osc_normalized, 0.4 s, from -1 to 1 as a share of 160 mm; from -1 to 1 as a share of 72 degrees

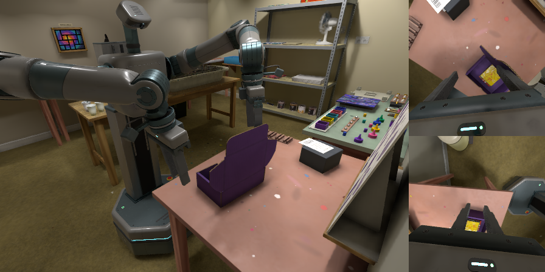R 665 -276 164, 2 19 -98, -99 12 1, 40. L 706 50 199, 10 4 -99, 67 -74 4, 118. Base. Camera 1040 -570 524, -61 65 -45, 74 67 -3

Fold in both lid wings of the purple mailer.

[0.218, 0.109, -0.115, 0.112, -0.003, -0.041, 0.37, 0.308, 0.035, 0.081, -0.028, 0.053, 0.326, -0.84, 0.000, 0.000, 0.000]
